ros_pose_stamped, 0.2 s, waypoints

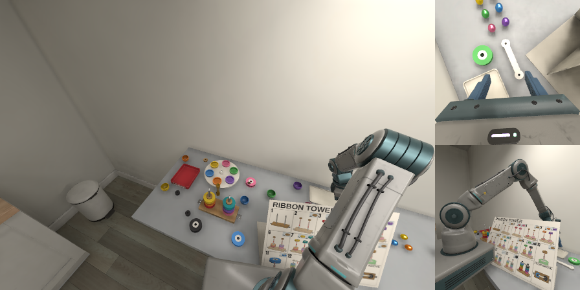R 469 -375 81, -28 -39 -88, -83 56 1, 70. Base. Camera 8 162 780, 75 10 -65, 13 -99 0
pose: {position: {x: 0.4694, y: -0.3752, z: 0.0814}, orientation: {x: 0.456, y: -0.855, z: 0.109, w: 0.219}}
gripper: {position: 0.0698}
base: {forward: 0.0000, left: 0.0000, turn_left: 0.000}

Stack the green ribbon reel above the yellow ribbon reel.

pose: {position: {x: 0.4787, y: -0.4306, z: 0.0694}, orientation: {x: 0.461, y: -0.856, z: 0.109, w: 0.209}}
